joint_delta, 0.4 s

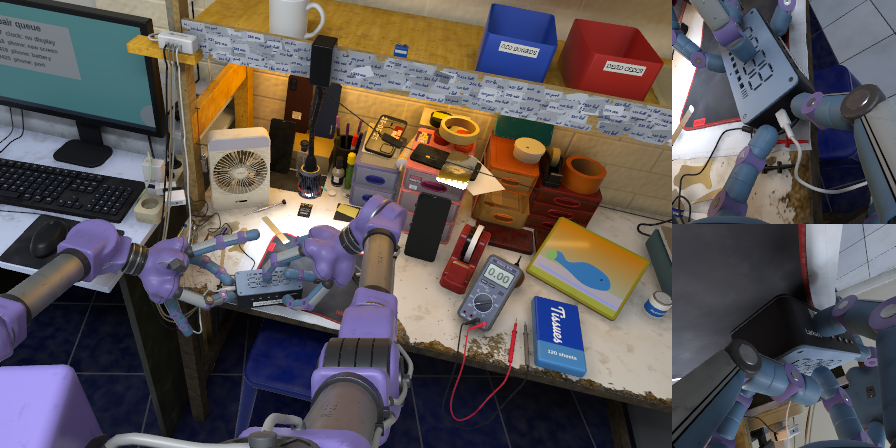R joints 40 19 42 -160 107 31, 696 -313 787, 10 63 -77, -17 77 61, 6, tips 0 26 143, 40 6 175, 0 52 179, -43 3 178. L joints 44 -16 26 73 -76 21, 681 -182 792, 6 -86 -51, -99 -13 10, 24, tips 0 22 179, 146 0 157, 0 -22 179, -146 0 157. Camera -39 -258 1633, 73 -14 -67, -10 -99 10

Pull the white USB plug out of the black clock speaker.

R500497491499490501501t500499499i483494494m500500500r519497494 L506498489500507495489t500494500i500500500m500505500r500500500
